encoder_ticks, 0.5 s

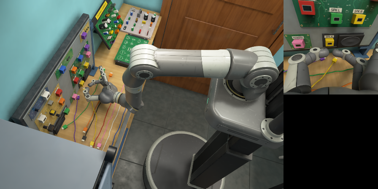R joints -18 88 -10 97 51 -95 130, 730 8 904, 97 -14 -19, -14 -99 0, 8, tips 0 -17 158, 30 124 157, 0 14 160, -30 125 157. Torso joints 982. Base. Camera 342 651 1946, 8 -56 -83, -95 -31 11
1845,3046,1929,3151,2634,970,3527,8,0,-17,158,30,124,157,0,14,160,-30,125,157,982,0,0,2048

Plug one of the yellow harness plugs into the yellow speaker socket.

1798,2883,1896,3377,2403,1172,3474,24,0,-25,158,30,125,157,0,23,160,-30,125,157,982,0,0,2048
